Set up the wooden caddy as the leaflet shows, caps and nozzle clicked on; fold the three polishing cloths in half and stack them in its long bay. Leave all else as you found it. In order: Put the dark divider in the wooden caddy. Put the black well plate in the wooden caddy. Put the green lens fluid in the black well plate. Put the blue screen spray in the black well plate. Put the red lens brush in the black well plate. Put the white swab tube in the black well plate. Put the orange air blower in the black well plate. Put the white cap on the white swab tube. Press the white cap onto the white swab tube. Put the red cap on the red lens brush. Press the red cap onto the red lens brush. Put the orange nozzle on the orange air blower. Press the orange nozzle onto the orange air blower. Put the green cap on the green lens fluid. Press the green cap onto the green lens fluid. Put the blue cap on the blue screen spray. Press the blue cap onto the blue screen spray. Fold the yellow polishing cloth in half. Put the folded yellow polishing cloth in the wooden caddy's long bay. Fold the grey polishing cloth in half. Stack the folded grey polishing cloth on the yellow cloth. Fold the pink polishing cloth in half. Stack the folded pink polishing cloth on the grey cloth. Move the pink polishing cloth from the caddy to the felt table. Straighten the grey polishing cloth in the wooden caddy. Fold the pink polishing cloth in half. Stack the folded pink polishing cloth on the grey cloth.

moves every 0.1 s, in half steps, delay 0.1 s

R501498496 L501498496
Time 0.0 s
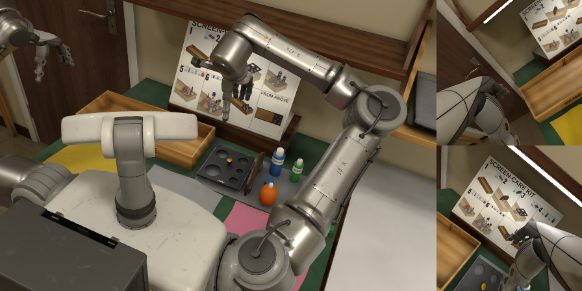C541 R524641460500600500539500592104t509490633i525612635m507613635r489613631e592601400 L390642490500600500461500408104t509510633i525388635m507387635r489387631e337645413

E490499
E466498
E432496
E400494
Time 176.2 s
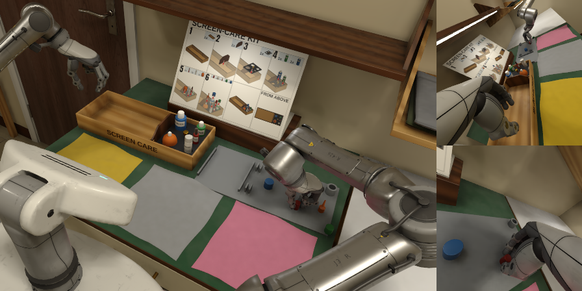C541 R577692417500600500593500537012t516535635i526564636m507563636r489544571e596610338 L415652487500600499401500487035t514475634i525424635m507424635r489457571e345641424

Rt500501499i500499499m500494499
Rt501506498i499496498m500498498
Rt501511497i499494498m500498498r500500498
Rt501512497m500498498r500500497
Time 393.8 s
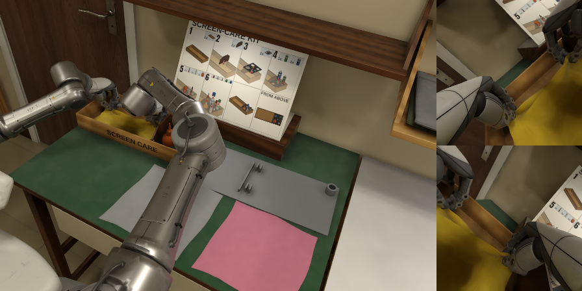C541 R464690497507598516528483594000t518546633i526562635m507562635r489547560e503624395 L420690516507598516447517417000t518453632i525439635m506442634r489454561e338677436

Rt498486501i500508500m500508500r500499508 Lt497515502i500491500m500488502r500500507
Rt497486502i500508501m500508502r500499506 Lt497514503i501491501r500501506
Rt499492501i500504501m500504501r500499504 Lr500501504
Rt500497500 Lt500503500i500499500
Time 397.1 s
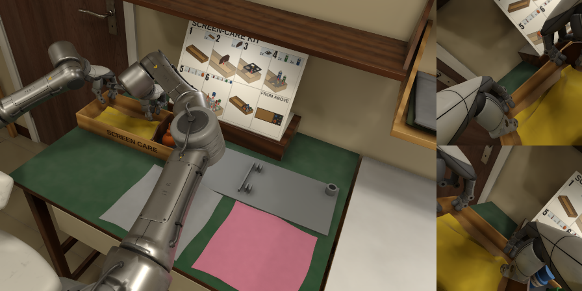C541 R462678494503600506529493595023t515531634i526570636m507570636r489543571e502619394 L420678513503600507447507415022t515469634i525431635m506430635r489457571e341668440

R502506495t501505500i500494500m500495500 L499506492t501496500i500504500m500505500
R502510495i500494500m500495500 L499510490499500503500i500504500m500505500
R502512495500498500500t501504501i500494500m500494500 L499512490t501497500i500504500m500505500
R502514493t501503501 L500514487498502501500t500497501i500504500m500505500
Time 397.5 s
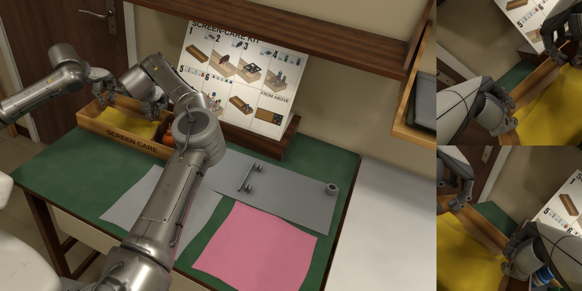C541 R462680494503600506528493596012t516536634i526563636m507564636r489543571e503620394 L419681511502600506447506415013t516465634i525435635m506436635r489457571e340669439

R502516493498498501500t501504500 L498514488i500504500
R502514495t500504499i500497499m500497499 L498514488t501496500i500503500
R502514495i500499500m500499500 L498512488m500502499
R501510496t500501500 L499510490498502501500t501493498i499503499m500503499r500500498
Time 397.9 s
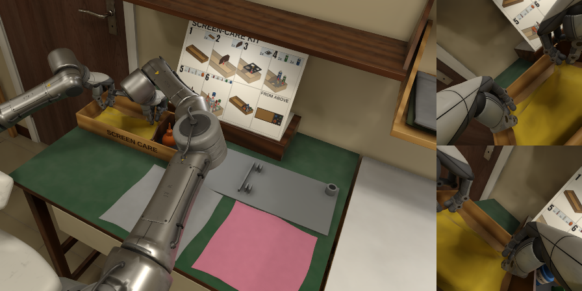C541 R462684493502600505528495596003t517540634i526560635m507560635r489543571e504622394 L419684509503600505446506416006t517461634i525439635m506439635r489457571e338672438

R501506496i500501500m500501500 L500506494t500499500i500501500m501500500r499500500
R501504496 L499504496t500497499i500502499m500501499r500500499
R501506497 L501506496t500494498i500503499m500502499r500500497
R501510497 L501510497t500501501i500499501m500499501r500500501
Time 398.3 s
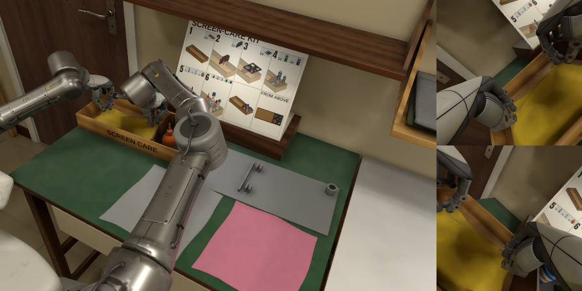C541 R462686493502600505528494596004t517540634i526560635m507561635r489543571e504622394 L418686509502600504446505416001t517458633i525441635m507441634r489457570e338672438

R501514497 L501512497m500498501r500500502
R501516496 L499514498
R501516496 L501516496
R501516496 L501518496
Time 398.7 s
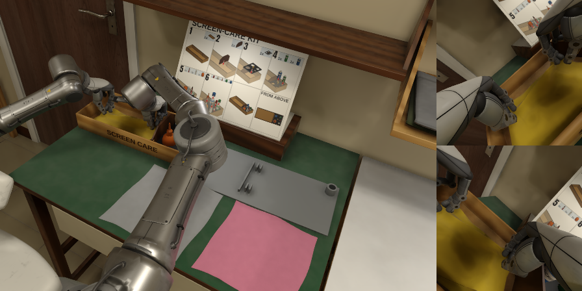C541 R462689493502600505528494596004t517540634i526561635m507561635r489543571e504624395 L418689509502600504446505416004t517460635i525439636m507440635r489457571e337674437

R501516497 L501516496
R501514497 L501514497
R501512497 L501512497
R501508497 L501510496
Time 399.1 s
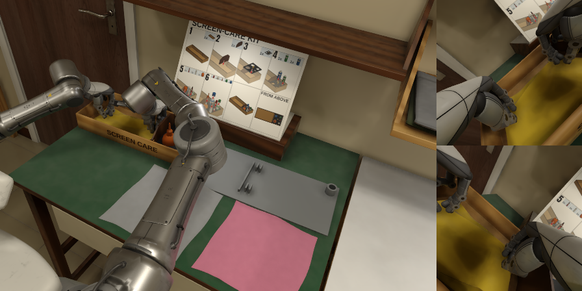C541 R462693493502600505528495596004t517540634i526561635m507561635r489543571e504626395 L418693509503600504446505416004t517460635i525439636m507439635r489457571e337676436

R501506497 L501506496
hold
hold
R499504498 L503504501t500502500
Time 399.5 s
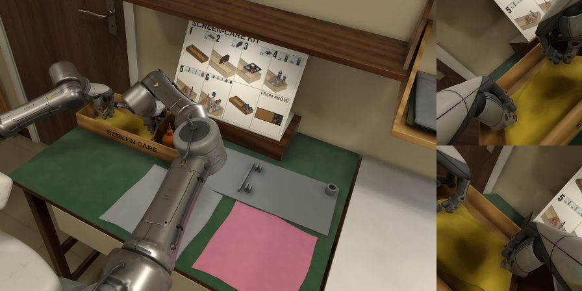C541 R462693493502600505528494596004t517541634i526561635m507561635r489543571e504626395 L418693508503600505446505416003t517459634i525439636m507439635r489457571e337677436

R499504496 L501502504
R497502492t500499500 L502502506
R495502491 L503502508
R495502491 L503502508
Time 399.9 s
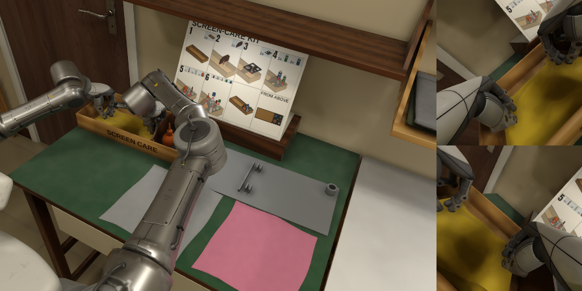C541 R462693492502600505528494596002t517542634i526561635m507561635r489543571e504626395 L419693510502600504445505416006t517461635i525439636m507440635r489457571e338676436

R495500491t499497501 L503502508
R495500491t499496501 L503502509
R495500491 L503502509t500498499
R497500492t499496501 L503502508t501497499
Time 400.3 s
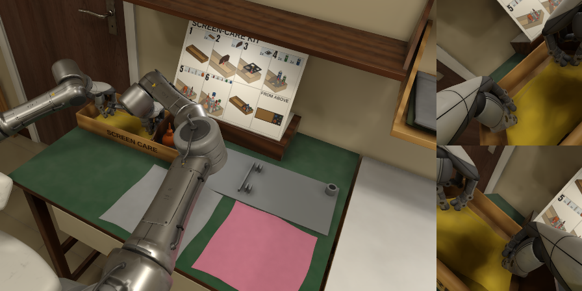C541 R460693491502600505528494596003t517542634i526561635m507561635r489543571e504625395 L419693511502600504445505416006t516462635i525439636m507440635r489457571e339676437

R497500492t499495501 L501502504
Rt499495502
Lt500497500i500500499
hold
Rt499495501
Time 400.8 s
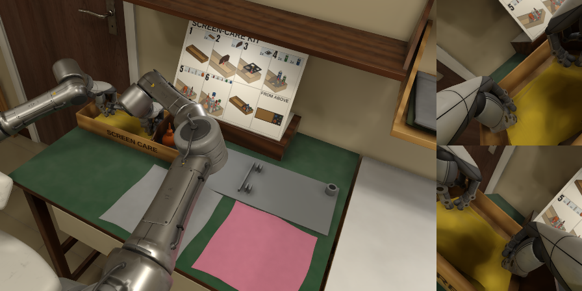C541 R460693490502600505528494596003t517541635i526561635m507561635r489543571e504625395 L419693512502600504446505416004t517460635i525440635m507440635r489457571e340676437

hold
Rt499494501
L501502502
R498502494498500501500 L501502504502500499500
R497502492 L502502506
R497502491 L503502508504500499500
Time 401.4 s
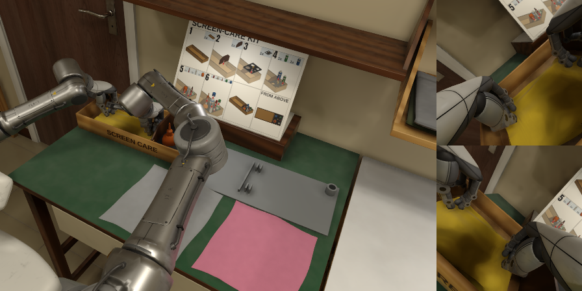C541 R460693490502600505528495596004t517540634i526561635m507561635r489543571e504625395 L420693513503600505446506416004t517460634i525440635m507440635r489457571e340676437

R496502489 L503502508
R494500489498500501500 L503502508
R495500491 L503502509502500499500
R495502493 L505502509504500499500
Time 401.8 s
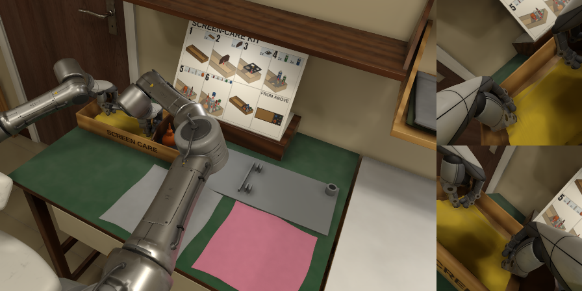C541 R459693488502600504528496596005t517539635i526561635m507561635r489543571e504624395 L420693515503600506445507416003t517459634i525440635m507440635r489457571e341676437

R497502492 L505502507
R497502492498498501500
hold
Li500500501
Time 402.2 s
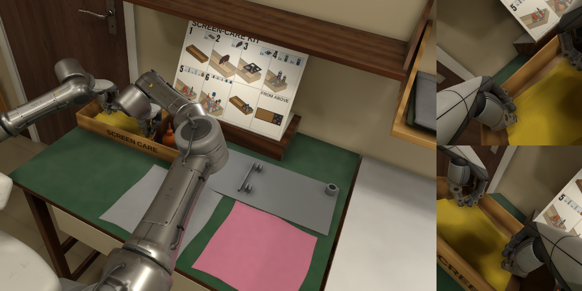C541 R458693488502600503527497596005t517540635i526561635m507561635r489543571e505624394 L421693516504600508445508417003t517459634i525440635m507440635r489457571e341676437

Lm500498501
Rt499497500
R499500498
R501492497502500499500 L500492500
R501482497 L500482500
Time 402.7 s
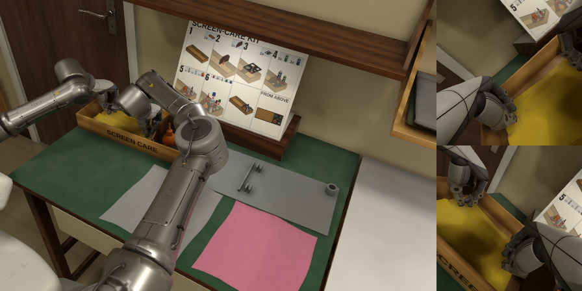C541 R458693488502600503527497596006t517539634i526561635m507561635r489543571e505624394 L420693516504600508445508417003t517459634i525440636m507440635r489457571e341676438

R504470499504500499500t500504499i499498499m500498499 L499470498
R503462497504500499500t501512496i499495498m500495498r500501497 L500462494498500501500t500501500m500498500
R505458496t500502500i500501500m500500501r501500500 L498458488
R503456497502500499500m500502501r500500501 L497456486497500503500t500502500i500499500
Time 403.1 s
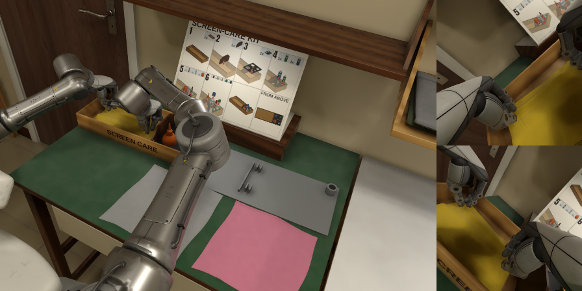C541 R459687488502600505527494596000t518544633i525558634m507558634r489544570e505620393 L420688516503600507445508417003t517459634i525440636m507438635r489457571e342672439

R502454495t498491502i501507502m500507502 L494452483t499505500i500495500m500496500
R502452493498500501500t498487500i500513501m500513500 L493450479t499508500i500492500m500493500
R502452493t497484500i500516500m500517500 L491452475498500501500t498510500i500490500m500490500
R502454493498500501500t498487500i500513500 L492454477496500501500t498511500i500489500m500490500
